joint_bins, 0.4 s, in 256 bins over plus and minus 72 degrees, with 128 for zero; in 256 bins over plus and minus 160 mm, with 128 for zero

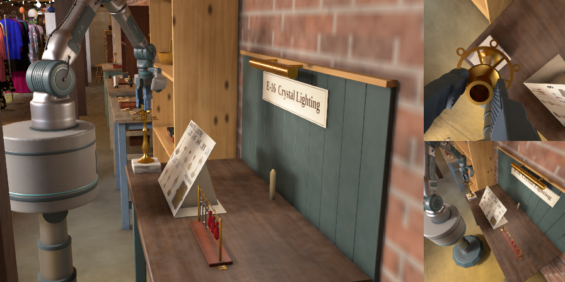R joints -32 34 104 0 42 -163, 488 287 294, 0 -1 -100, 27 -96 1, 39. Torso joints 414. Base. Camera -264 -1781 681, 45 86 -24, 89 -46 0

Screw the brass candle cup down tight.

128 128 128 128 128 124 109 128 128 128 128
